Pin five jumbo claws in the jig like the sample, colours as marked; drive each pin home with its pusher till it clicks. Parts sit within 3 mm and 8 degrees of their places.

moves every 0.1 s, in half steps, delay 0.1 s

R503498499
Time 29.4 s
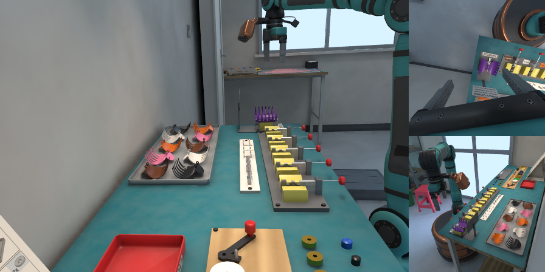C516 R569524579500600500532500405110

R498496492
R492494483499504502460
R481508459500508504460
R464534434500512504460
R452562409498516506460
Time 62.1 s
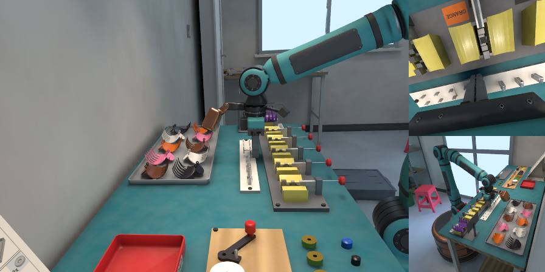C516 R535587481500600500487500401001

R520498499
R516498498
hold
hold
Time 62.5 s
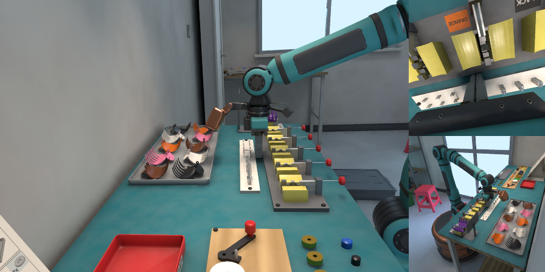C516 R537587481500600500487500401001

hold
R502496501500500500510
R502496501500500500508
hold
hold
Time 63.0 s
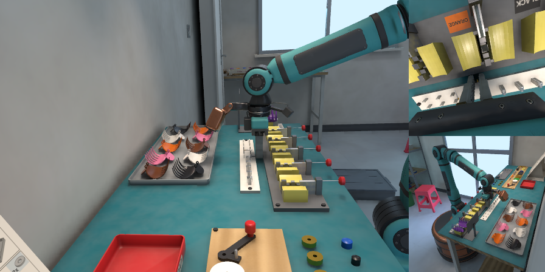C516 R537587481500600500487500401009

hold
R500496500
R496492500
R487494501
R483498501
R484504502
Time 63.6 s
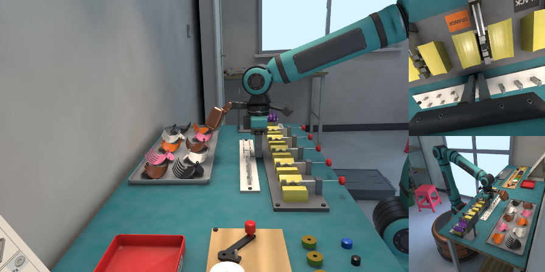C516 R536586481500600500487500401009

hold
R499504502
hold
R503500499
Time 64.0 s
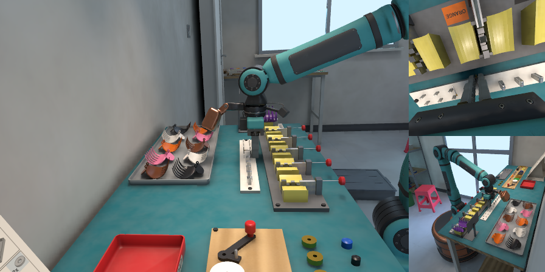C516 R534587481500600500487500401008

hold
hold
R503500499500500500492
hold
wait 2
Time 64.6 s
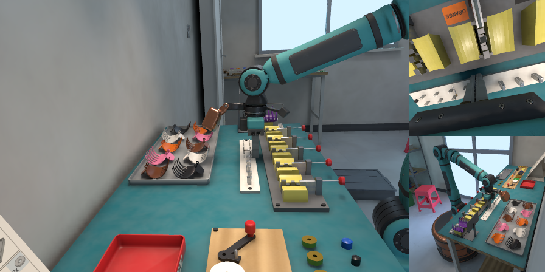C516 R534587481500600500487500401001

R503492499
R503476499
R515450495
R534418488500498500500
R566408479
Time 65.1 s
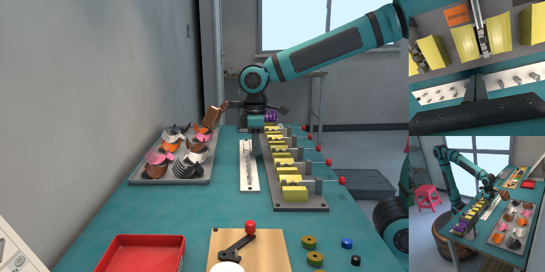C516 R535583481500600500487500401001

R601418465
R620446459500498500500
R621472457
R598494466500498500500
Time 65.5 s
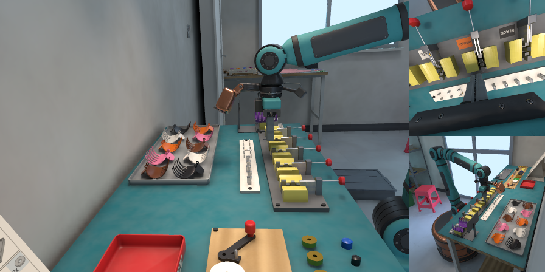C516 R550571475500600500489500401001

R570508476
R539510487
R520508494498498499500
hold
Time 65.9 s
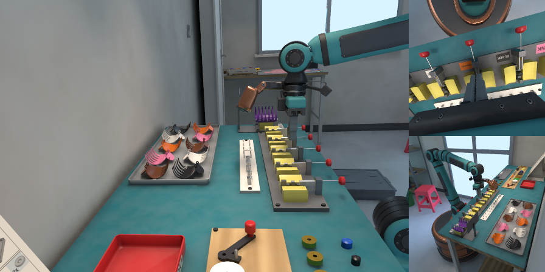C516 R561572471499600500489500401001

hold
R502500501500500500500
hold
hold
R500512500
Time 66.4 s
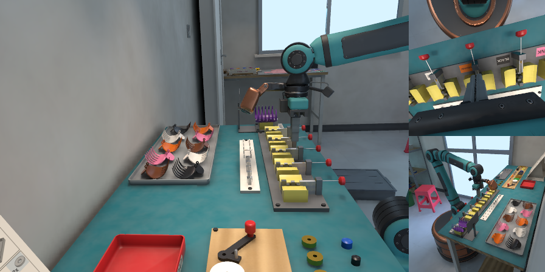C516 R561572471500600500490500401001

R500524500
R500532500
R500530500
R502522501
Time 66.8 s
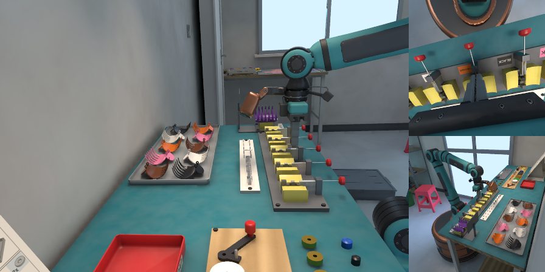C516 R561576471500600500490500401001

R502514501
hold
hold
hold
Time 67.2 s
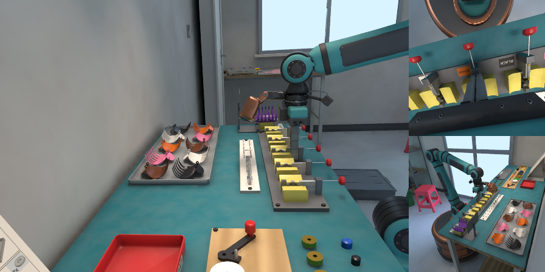C516 R561578471500600500490500401001

hold
R500500500500500500510
R500500500500500500507
hold
hold
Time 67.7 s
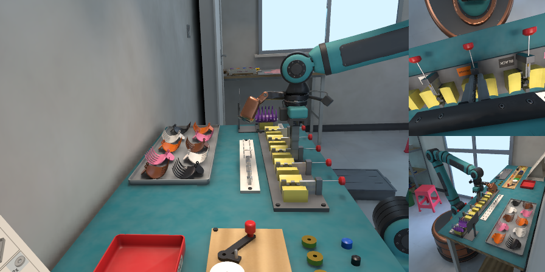C516 R561578471500600500490500401006

R499492502
R496478507
R476472525
R446472553
R416486579500502500509
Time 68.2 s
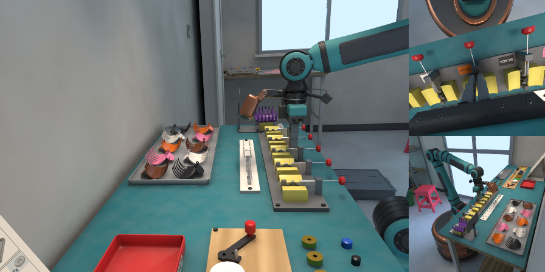C516 R559575473500600500490500401006

R396504597
R395520599
R406528589
R428530570
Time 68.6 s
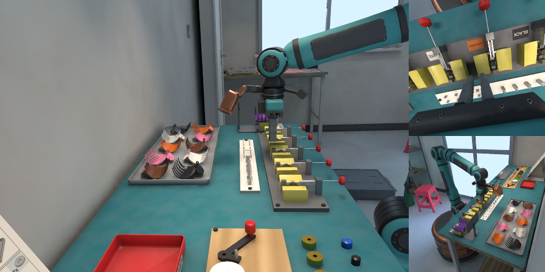C516 R544576488500600500489500401015

R452528548
R474520529
R490512512
hold
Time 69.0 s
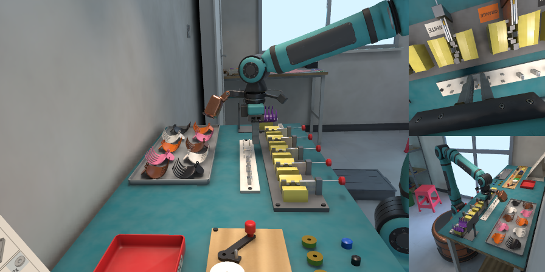C516 R536580496500600500489500401015

hold
hold
hold
R502510501500496500494
R502522501500492500500
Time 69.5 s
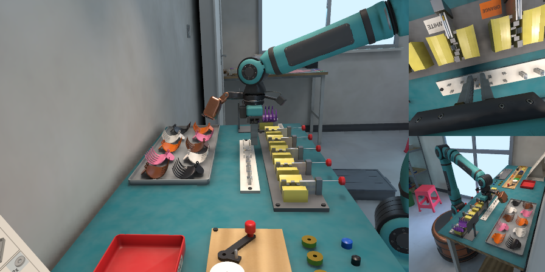C516 R535581496500600500489500401015

R502530501
R502530501
R502522501
hold
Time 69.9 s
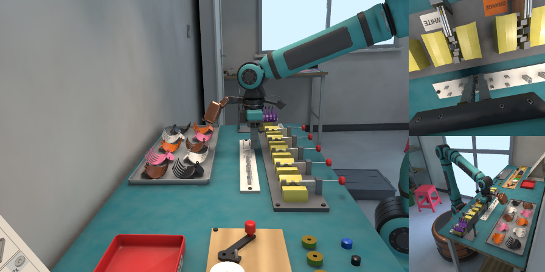C516 R535586496500600500492500400009

R503504499
R503500499
hold
hold
R503500499500500500491
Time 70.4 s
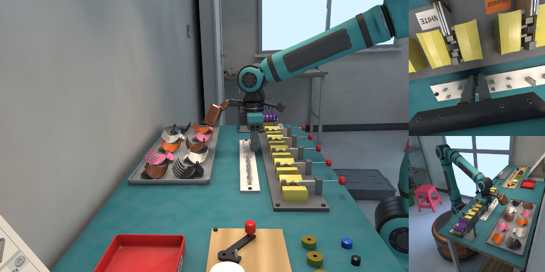C516 R535587496500600500493500400009

hold
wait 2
R503500499
R507498500
R513498499
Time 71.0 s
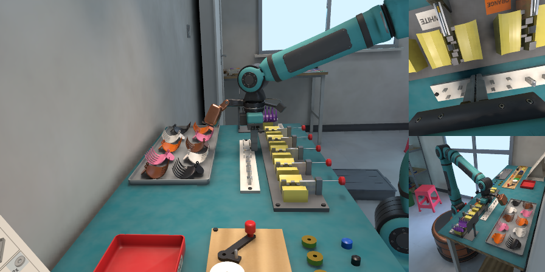C516 R536587496500600500493500400001

R517498499
R516498498
hold
hold
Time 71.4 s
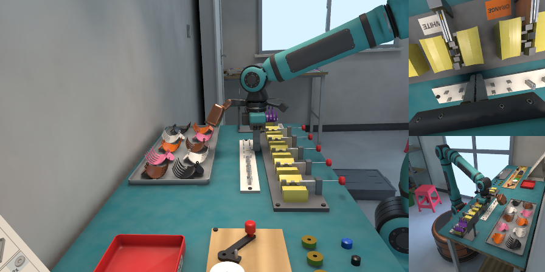C516 R538587496500600500493500400001

hold
hold
R503498499500500500510
R503498499500500500508
hold
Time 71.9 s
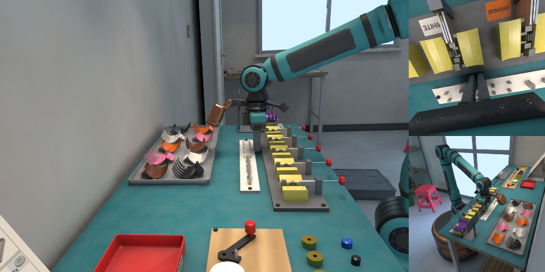C516 R538587496500600500493500400008

hold
R500496500
R497492501
R493492500
R488496500
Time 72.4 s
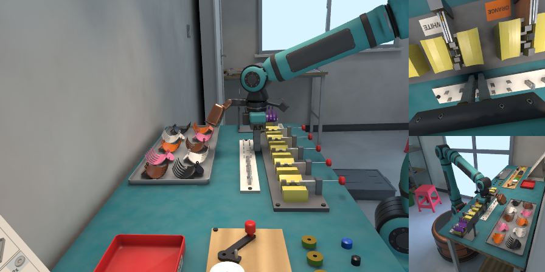C516 R537586496500600500493500400009

R487500501
R492504502
R497504501
hold
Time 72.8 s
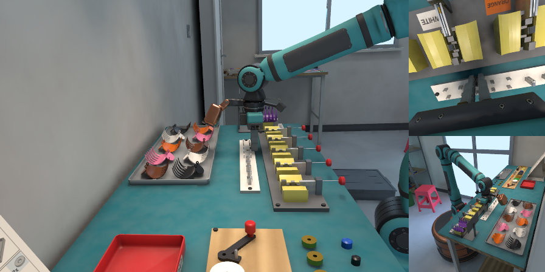C516 R536587496500600500493500400009

hold
R503500499500500500491
hold
hold
hold
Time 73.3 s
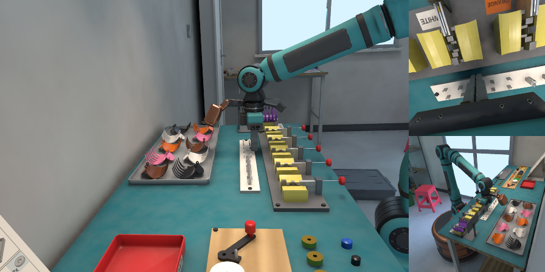C516 R536587496500600500493500400001

R501498498
R501486498500498500500
R503468495500494500500
R506438483500480500500
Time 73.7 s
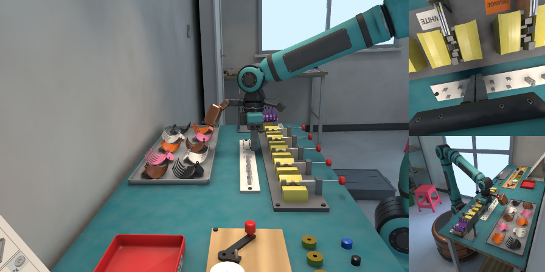C516 R535585496500600500494500400001

R510414463500460500500
R513408439500432500500
R519418419500410500500
R523440403500392500500
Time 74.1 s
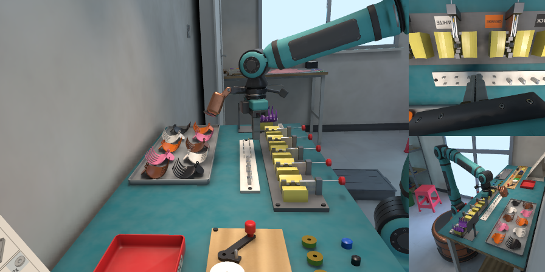C516 R537572488500600500524500403001

R524458397500384500500
R526476393500378500500
R525486392497378501500
R526494390498376499500
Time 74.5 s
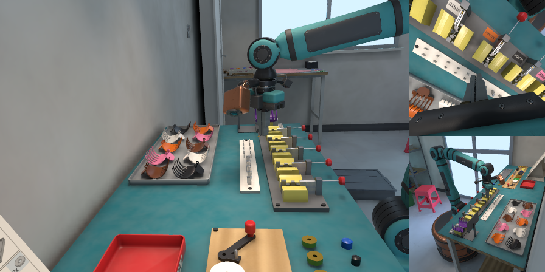C516 R540567472500600501578501437001

R526500390498376499500
R526504390498376499500
R525504392498376499500
R525504392498376499500
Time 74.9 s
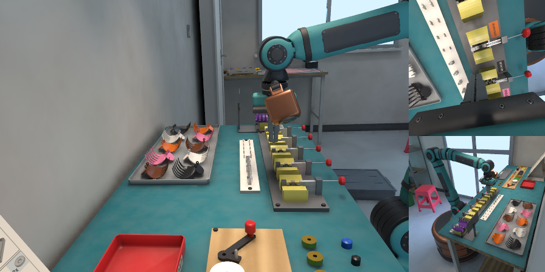C516 R544567454500600501600500501001

R525504392498376499500
R526506390498378499500
R526506390498378499500
R525504392498378499500
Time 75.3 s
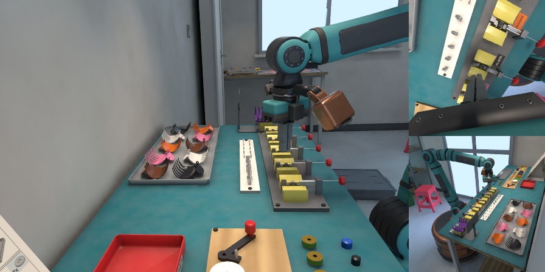C516 R548568437500600501578500563001

R523504395498382499500
R520508406498394499500
R518512421498412499500
R513518444498436499500
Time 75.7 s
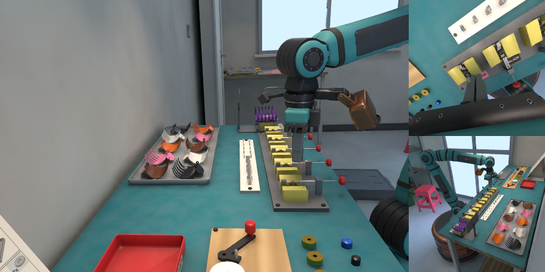C516 R551569422500600501528499596001

R510518463498460499500
R506514483
R504508493500490500500
hold
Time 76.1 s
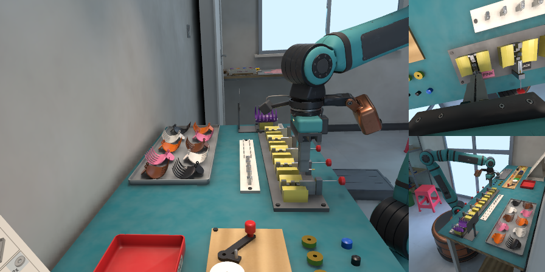C516 R551572417500600500511500599001

hold
hold
R500510500
R500522500498502499500
R500530500
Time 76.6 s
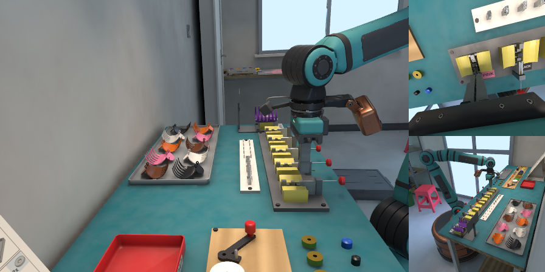C516 R551573417500600500510500600001

R500530500
R502522501
R502514501
hold
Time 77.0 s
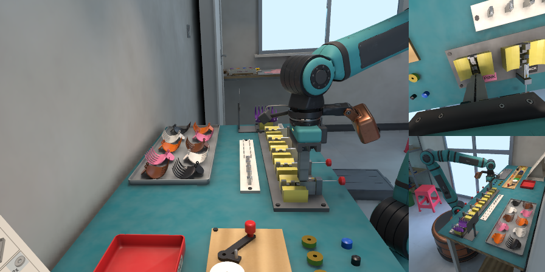C516 R551578417501600500511500599001

hold
hold
R503500499500500500510
R503500499500500500507
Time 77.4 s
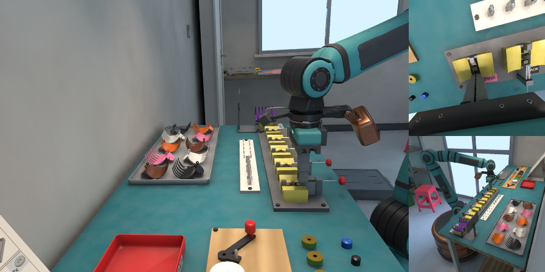C516 R551578417500600500511500599003

hold
hold
R499492502500502500500
R496482502500508500497
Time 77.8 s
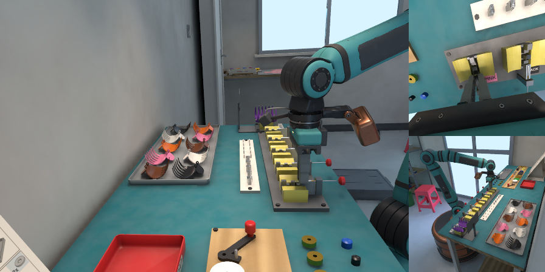C516 R551578417501600500510500599009

R485474509499528502511
R467468522502556501500
R448468533502586501500
R434484539500606500500
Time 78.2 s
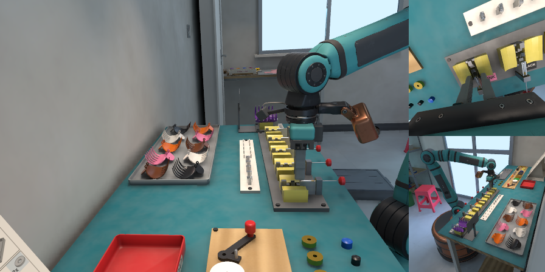C516 R547575419500600500533500594020

R428494544500616500500
R425496546500622500500
R427498546500622500500
R428498544502620501500
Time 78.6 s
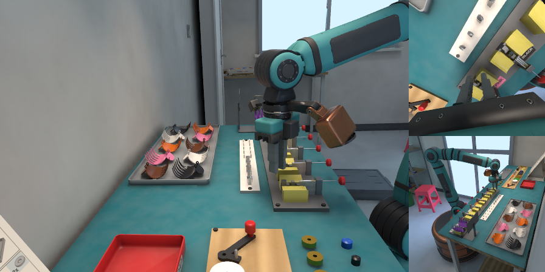C516 R535574426501600500584499555020

R433500540502610501500
R441506536501594503500
R455510528501572503500
R473514520499550502500
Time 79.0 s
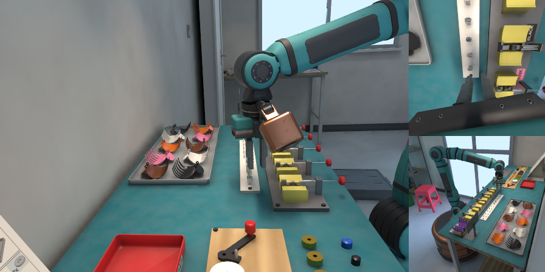C516 R525575432500600500600500502020

R485514512500528500500
R494508506500514500500
R499504502
hold
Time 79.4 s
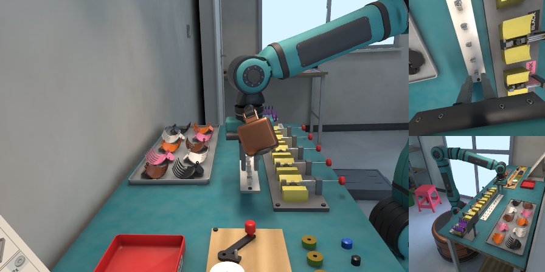C516 R523577434500600500599500489020

hold
hold
R500508500
R500516500
R500524500
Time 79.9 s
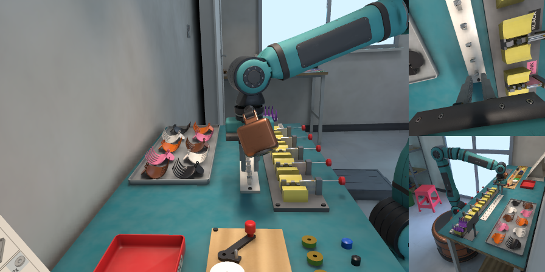C516 R523578434500600500599500489020

R502522501
R502518501
hold
hold
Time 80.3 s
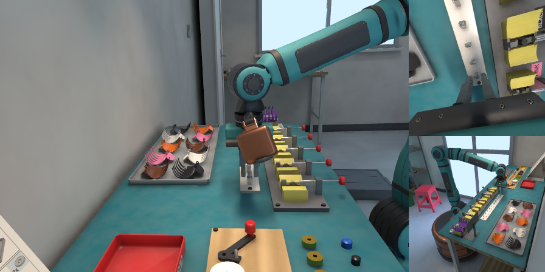C516 R523581434500600500599500489020

hold
hold
R503500499502500501490
hold
hold
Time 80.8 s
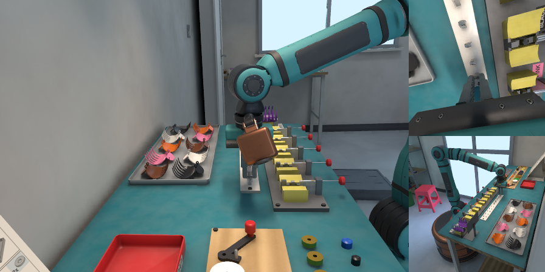C516 R523582434500600500599500489013

hold
R502496501
R503484499
R507468497
R524440485499500502500
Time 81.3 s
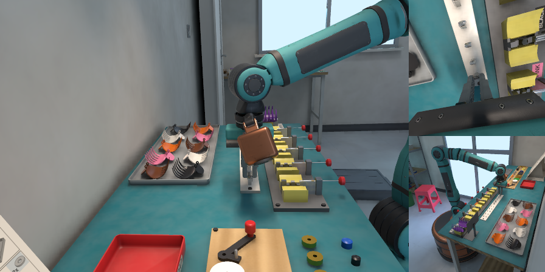C516 R523580434500600501599500489013

R546422470
R576430449500500504500
R598452433
R602480430500498504500
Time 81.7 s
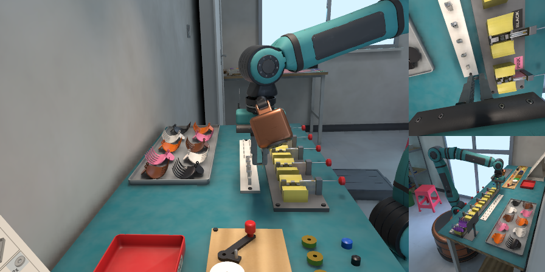C516 R533570427498600501599502489013

R592498438
R567512455
R545518472499500502500
R524514485
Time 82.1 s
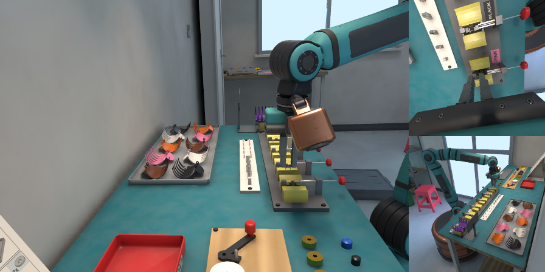C516 R545571418496600501599504490013

hold
hold
hold
hold
R502510501
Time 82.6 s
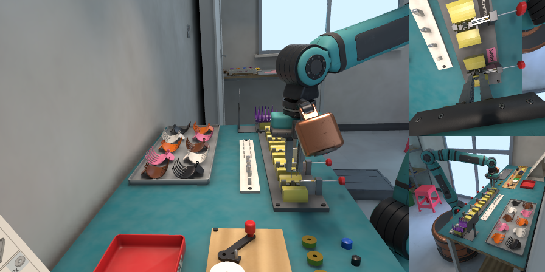C516 R546572418496600500599504490013

R502522501
R502530501
R502530501
R502522501
